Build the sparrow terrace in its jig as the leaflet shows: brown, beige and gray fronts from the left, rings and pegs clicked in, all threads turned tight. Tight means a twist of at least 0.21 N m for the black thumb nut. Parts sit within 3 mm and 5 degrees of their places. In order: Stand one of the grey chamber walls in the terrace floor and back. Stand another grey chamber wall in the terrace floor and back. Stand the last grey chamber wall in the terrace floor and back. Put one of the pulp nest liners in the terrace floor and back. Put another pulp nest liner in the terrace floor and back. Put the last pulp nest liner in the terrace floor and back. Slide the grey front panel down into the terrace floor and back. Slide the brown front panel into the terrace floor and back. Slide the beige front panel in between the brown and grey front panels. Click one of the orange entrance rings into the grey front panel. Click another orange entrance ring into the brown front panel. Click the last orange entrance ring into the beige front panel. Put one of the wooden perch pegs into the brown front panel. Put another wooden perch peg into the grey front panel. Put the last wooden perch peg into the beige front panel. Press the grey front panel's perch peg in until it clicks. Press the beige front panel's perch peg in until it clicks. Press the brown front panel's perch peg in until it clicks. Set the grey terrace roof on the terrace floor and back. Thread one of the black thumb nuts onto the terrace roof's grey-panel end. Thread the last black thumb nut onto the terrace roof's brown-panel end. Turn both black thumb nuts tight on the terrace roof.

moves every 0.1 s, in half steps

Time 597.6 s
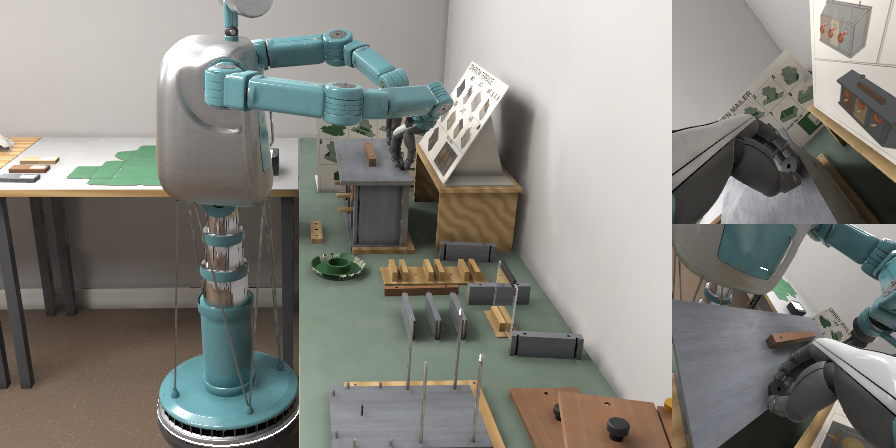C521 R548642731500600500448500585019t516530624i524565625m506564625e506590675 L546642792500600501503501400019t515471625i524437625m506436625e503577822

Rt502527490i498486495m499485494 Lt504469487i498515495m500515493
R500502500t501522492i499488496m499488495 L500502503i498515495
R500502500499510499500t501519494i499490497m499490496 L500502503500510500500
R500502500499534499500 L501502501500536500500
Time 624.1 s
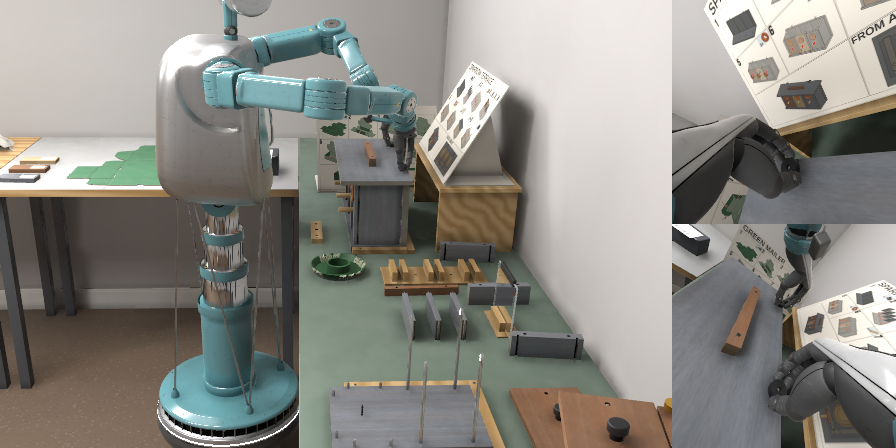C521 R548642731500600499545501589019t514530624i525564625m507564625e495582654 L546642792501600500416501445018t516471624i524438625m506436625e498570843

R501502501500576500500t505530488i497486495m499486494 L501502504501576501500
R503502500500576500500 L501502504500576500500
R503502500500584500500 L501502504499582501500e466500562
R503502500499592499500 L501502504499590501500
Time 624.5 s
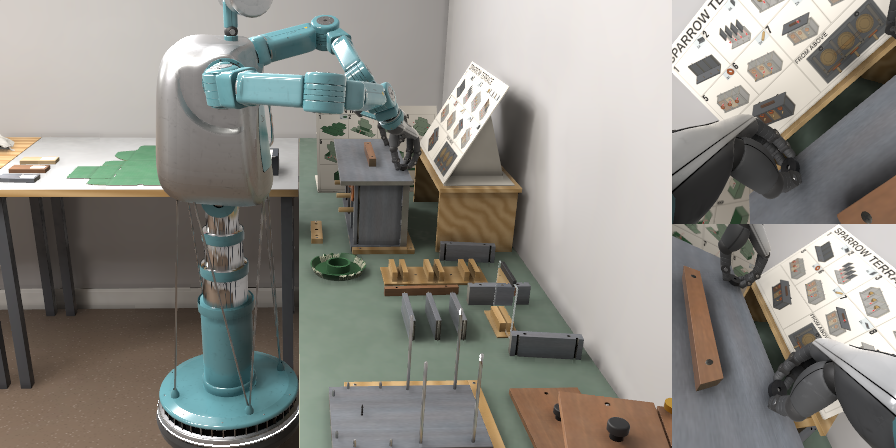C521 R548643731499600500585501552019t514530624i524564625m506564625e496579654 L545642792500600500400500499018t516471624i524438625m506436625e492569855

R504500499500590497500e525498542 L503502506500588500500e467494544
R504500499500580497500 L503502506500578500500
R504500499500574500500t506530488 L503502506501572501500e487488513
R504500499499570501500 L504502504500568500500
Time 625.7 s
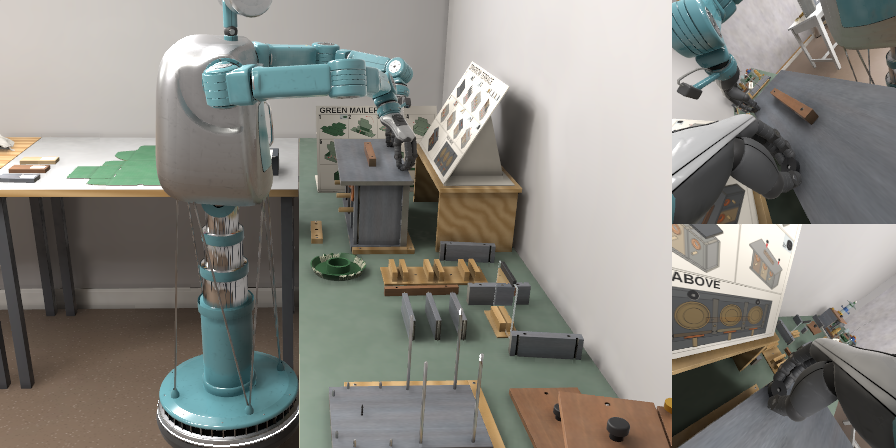C521 R548643732500600500534500406019t514530624i524563625m506564625e509578692 L545642793501600501518499598019t516471624i524438625m507436625e494590854

R503500497499588501500e501498569 L506500500500588500500
R501500499500562500500t507531488e499494547 L506500500501560501500t499473489
R501500499500530500500 L504500499501528501500
hold
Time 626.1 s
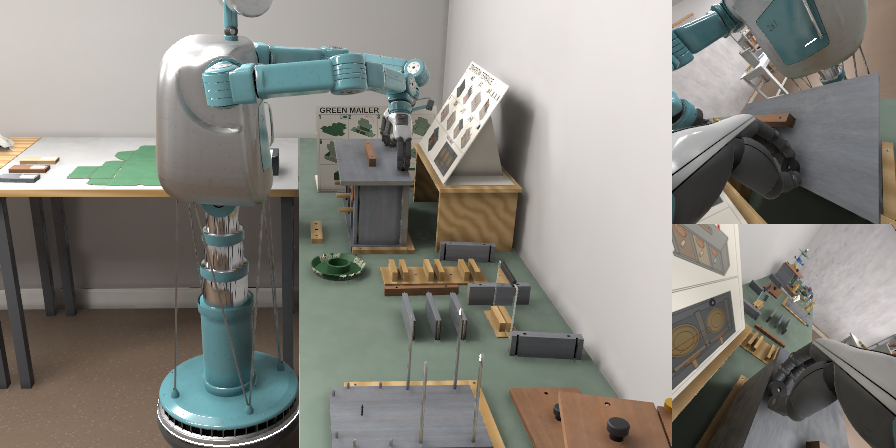C521 R548643732500600500489500401019t514530624i524563625m506564625e508577702 L545642793500600500559500581019t516471624i524438625m507436625e500590840

hold
Rt505524492i498489497m500490496 Lt499479493i498510497m499511496
Rt502508498i499496499m500496499 L506500497t500493498i499503499m500504499
R503498497t500499500i500501500m500501500 Lt500501500i500499500m500499500
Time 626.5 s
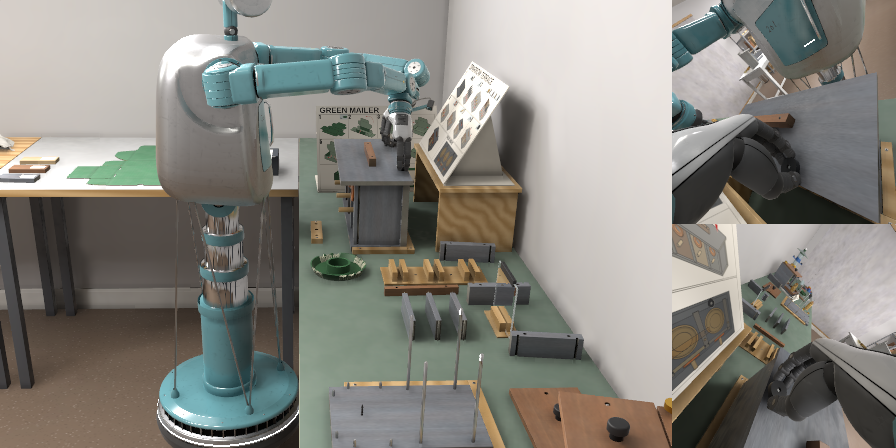C521 R548643732501600500489500401020t514529625i524564625m506564625e508577702 L545642793500600500559500580020t515472624i525437626m507435625e500590840

Rt500499500i500501500m500501500 Lt500501500i500499500
Rt501499500i500502500m500502500 L504500499t500501500i500499500m500499500
Rt501499500i500503500m500502500 Lt500502500i500498500m500498500
Rt501498500i500503500m500503500 Lt500503500m500497500
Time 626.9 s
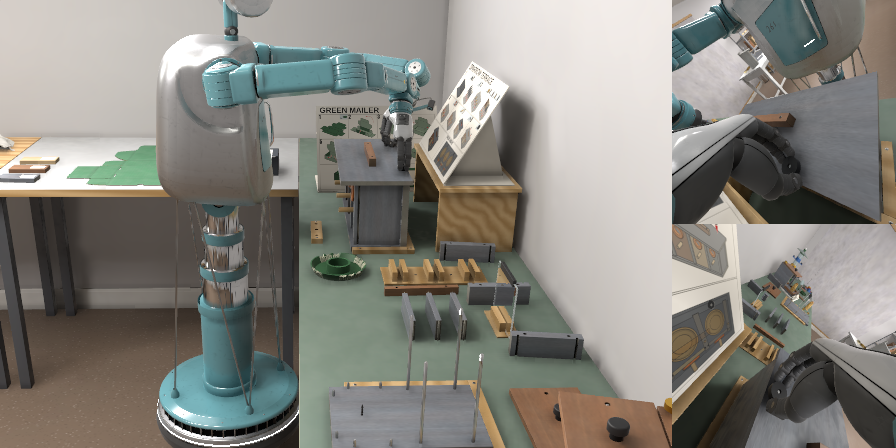C521 R549642731500600500489500401026t514526625i524566625m506567625e508577702 L546642793500600500559500580025t516474624i525434626m507433625e500590840

Ri500501500 Li499498499
Rt501499499m500501500 Lt500501500m500500499
hold
Ri500501500 Li500501500m500501500
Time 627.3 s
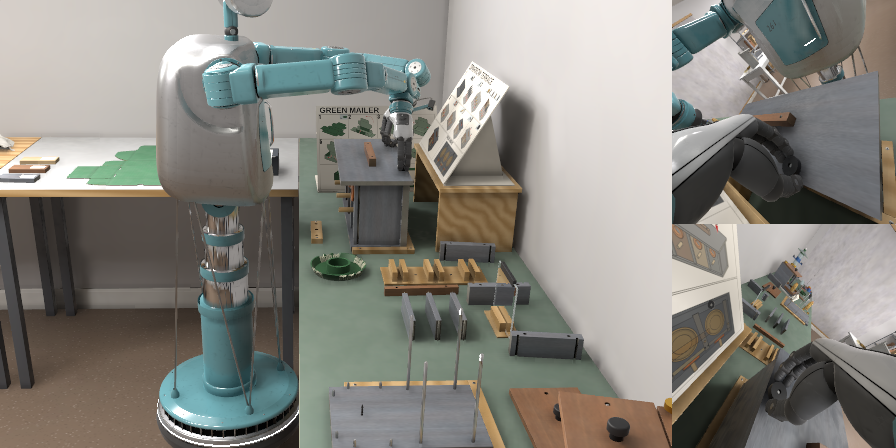C521 R549642731500600500489500401028t515525624i524567625m506568625e508577702 L546642793500600500559500581028t515475624i524433625m507432625e500590840

hold
R499500501500496500500 L500500500500496500500
R500500500500472500500t500501500 L500500500500474500500
R500500500500444500500 L500500500500444500500
R500500500500416500500e496468448 L499500501499416499500
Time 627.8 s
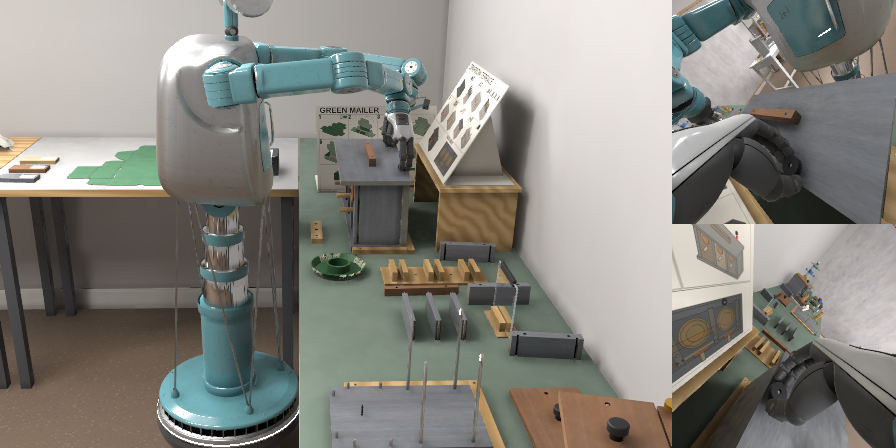C521 R549642731500600500509500400028t515525624i524568625m506568625e508575699 L546642793500600501542499591028t515475624i524433625m507432625e498590846

R500500500500400500500 L499498501499398499500
R499500499499398501500 L499498501499396499500
R499500499499402501500e482472428 L500498500499400499500e459460561
R499500499501410501500 L500500500499408499500
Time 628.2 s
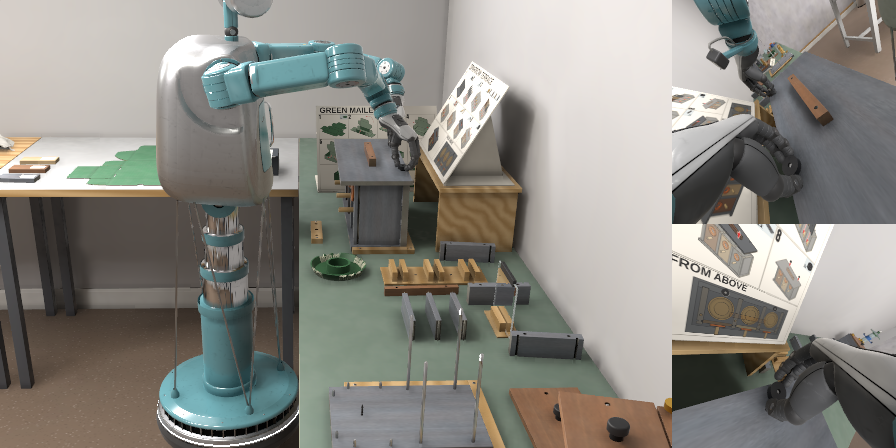C521 R548643731500600499573499431028t515525624i524568625m506568625e506569685 L546642793501600502472499596028t515475624i524433625m507432625e489587863

R500500500501420501500t500500501 L500500500497418500500
R500502500500426500500e480492438 L499502499497424500500e492460508
R501500499500426500500 L500500500499426501500i500499500
R500498497501424501500t500501500 L500498500500424500500i500498500e507470487
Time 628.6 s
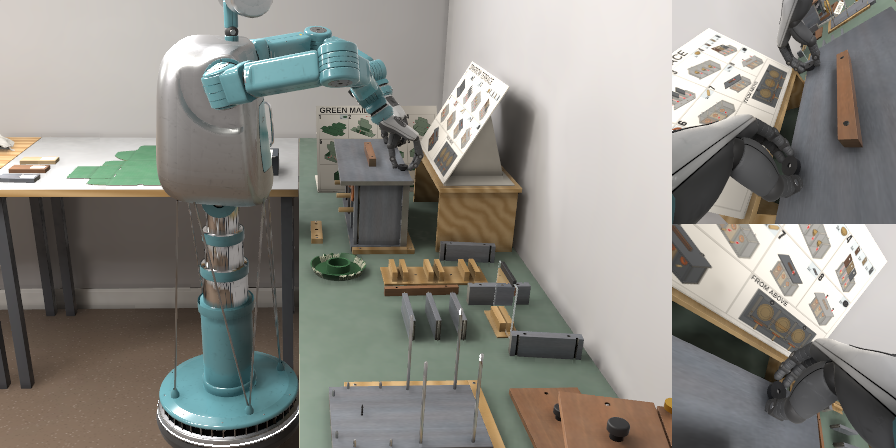C521 R548643731500600499598500482029t515525625i524568625m506568625e502567671 L545643793500600501425499566028t515475624i524433625m507432625e486578866

R500498500501424501500 L501498499500420500500
R500500500500420500500e475500449 L503498497499418499500
R500502500499416501500 L503500500499414499500t500499500
R500502500500414503500e482484476 L503500500499414499500
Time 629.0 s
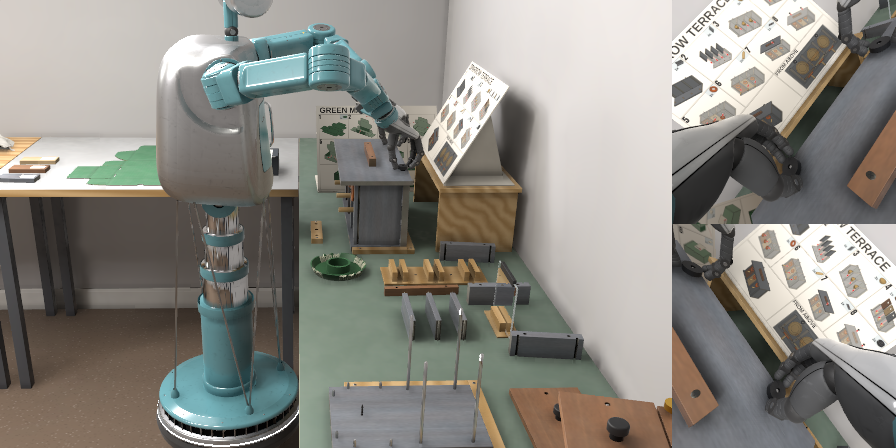C521 R548642731500600499592501539028t515525625i524568625m506568625e497567660 L546642793500600501401500513028t516475624i524432625m507432625e490576860

R500502500501422501500 L500500500499422499500
R503498500501432499500 L500500500501430499500
R503500500501436499500e500546480 L500500500500436500500
R501500501500432500500e503580477 L501500499500434500500
